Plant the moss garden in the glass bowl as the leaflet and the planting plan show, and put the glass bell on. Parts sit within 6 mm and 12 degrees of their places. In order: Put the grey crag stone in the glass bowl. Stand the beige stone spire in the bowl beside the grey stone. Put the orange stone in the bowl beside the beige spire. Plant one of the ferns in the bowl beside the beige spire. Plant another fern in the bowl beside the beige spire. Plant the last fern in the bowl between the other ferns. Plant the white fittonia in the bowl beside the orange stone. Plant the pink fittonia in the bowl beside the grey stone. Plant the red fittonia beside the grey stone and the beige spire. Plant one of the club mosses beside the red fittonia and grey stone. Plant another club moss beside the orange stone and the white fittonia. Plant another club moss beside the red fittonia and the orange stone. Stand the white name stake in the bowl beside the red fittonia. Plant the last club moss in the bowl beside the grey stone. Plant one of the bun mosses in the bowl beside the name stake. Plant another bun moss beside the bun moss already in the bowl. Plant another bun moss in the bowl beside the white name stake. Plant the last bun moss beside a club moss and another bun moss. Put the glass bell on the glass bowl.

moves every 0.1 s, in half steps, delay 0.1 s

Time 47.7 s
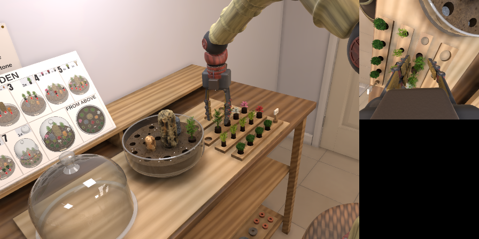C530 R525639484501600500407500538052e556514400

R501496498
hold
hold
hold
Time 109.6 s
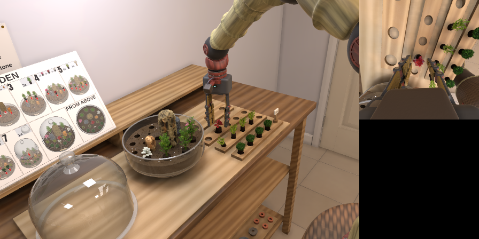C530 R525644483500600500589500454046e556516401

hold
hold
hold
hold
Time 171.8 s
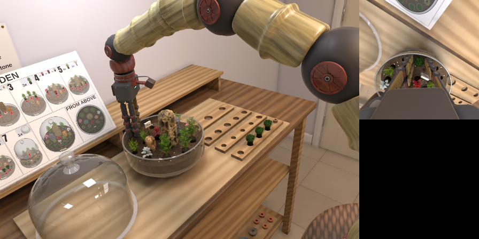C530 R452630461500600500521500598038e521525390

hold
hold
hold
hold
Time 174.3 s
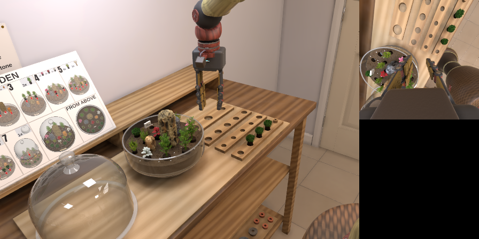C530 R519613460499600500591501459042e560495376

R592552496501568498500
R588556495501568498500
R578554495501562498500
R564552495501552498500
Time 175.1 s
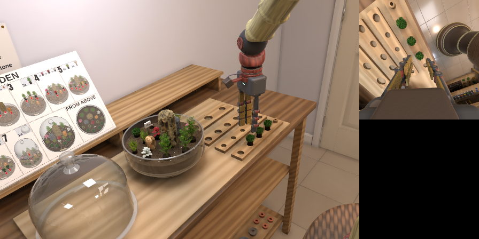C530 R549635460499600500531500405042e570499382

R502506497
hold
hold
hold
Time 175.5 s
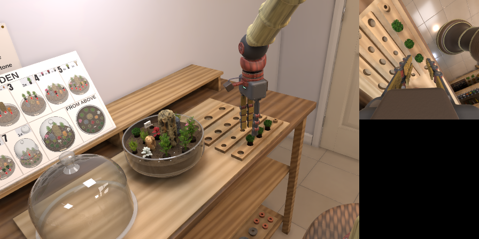C530 R549637459500600500527500404042e570500382

R502508497
R502518497
R502524497
R501522498
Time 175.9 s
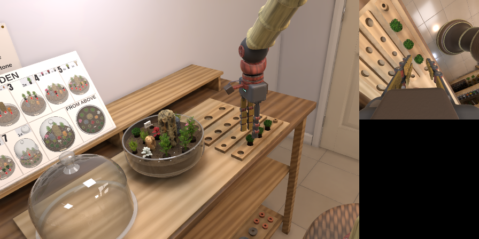C530 R550641459500600500527500404042e569501384

R500520497
R500516497500500500483
hold
R502500497
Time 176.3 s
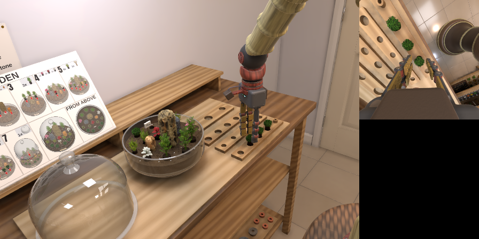C530 R549645459500600500527500404042e569503386

hold
hold
hold
hold
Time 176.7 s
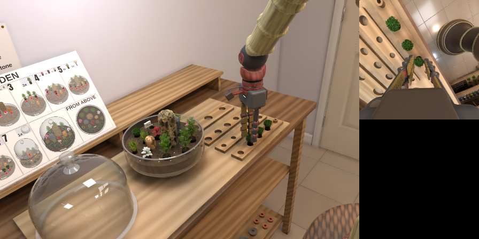C530 R550645459500600500527500404030e569503386

hold
R500494497
R500482497
R500466497500498500500
R494442495500486500500
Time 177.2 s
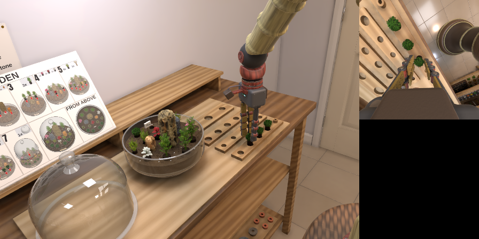C530 R549643459500600500528500404030e569503385

R482422494500470500500
R462410494500452500500
R442410492499438502500
R426416493499430502500
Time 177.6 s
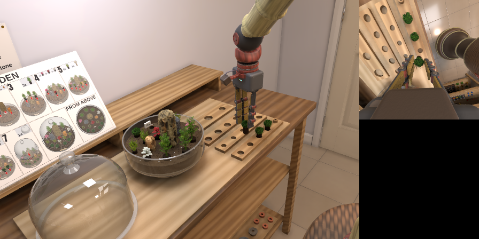C530 R542625458500600501557500418030e568495376

R420422491499428502500
R417428491500428500500
R416432490499426502500
R412438487499424502500
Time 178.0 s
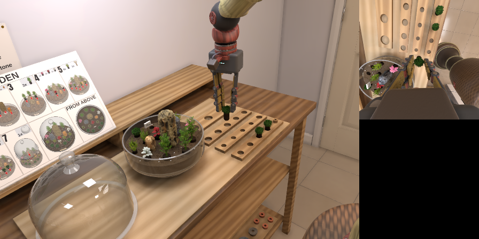C530 R524610457500600500591500458030e563492372

R410442488499424502500
R407446488500424500500
R407452488499424502500
R405458487499422502500
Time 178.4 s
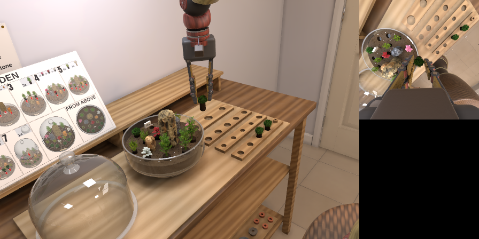C530 R505599455501600500599499513030e556493371

R404460489500420503500
R404468489500420503500
R404474489500420503500
R402484487500420503500
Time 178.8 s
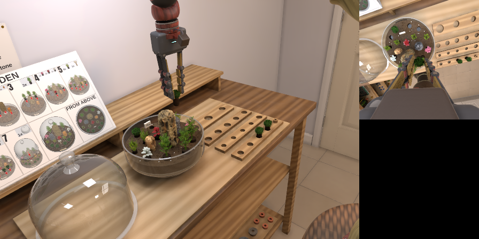C530 R484593453500600500575500566030e547496374

R402492487500418503500
R405508487502418501500
R408522487502418501500
R415544487500422503500
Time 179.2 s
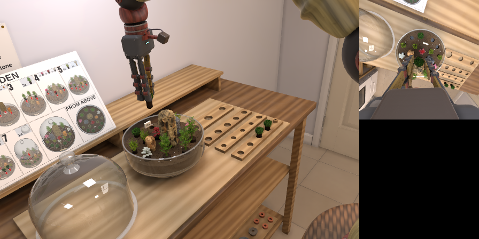C530 R463595451501600500524500597030e535504377

R426564490500428503500
R446578492500442503500
R466580495500458503500
R486568495500474503500
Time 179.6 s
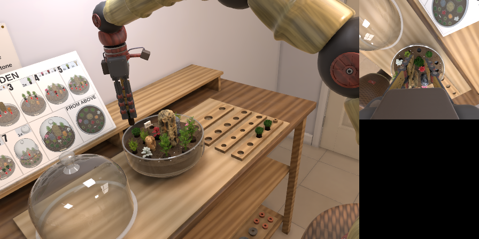C530 R450610450501600499481501598030e525513381

R496550495502486501500
R501534496502492501500
R502524497
R501512498500498500500
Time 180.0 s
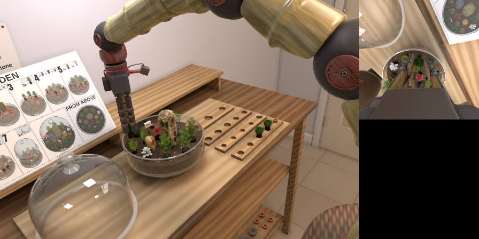C530 R449619450500600500473500596030e523516382

R501502498
hold
hold
R502508497
R502520497
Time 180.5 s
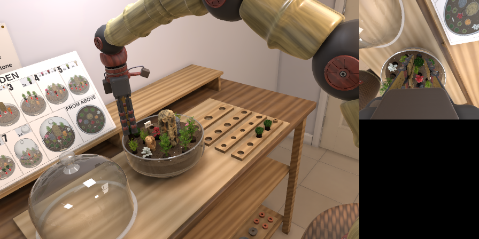C530 R449620450500600500473500596030e523517382

R502528497
R501524498
R502520497
R502514497
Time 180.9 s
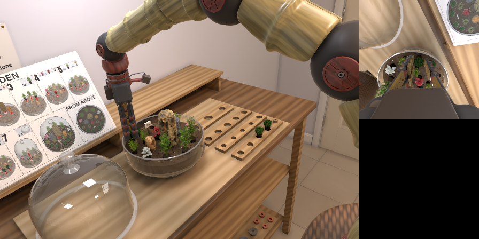C530 R449626450500600500473500596030e522519383

R501510498
R501508498502500501510
R502504497502500501506
R502500497500500500500
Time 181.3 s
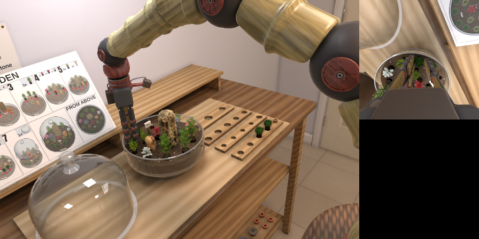C530 R449629450500600500473500596030e522520383

hold
hold
hold
hold
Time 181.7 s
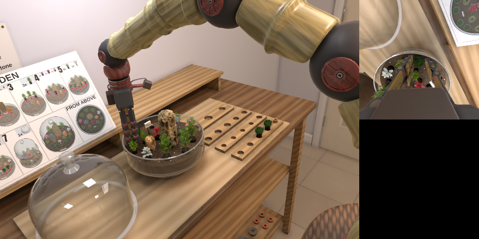C530 R449630450500600500473500596036e521520384

hold
R501482496
R501462496
R502430497
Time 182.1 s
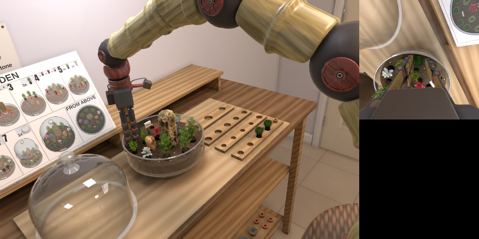C530 R449628450500600500473500596036e522518383

R504406498500502500500
R517392500500512500500
R535396503500522500506
R563412509500530500500
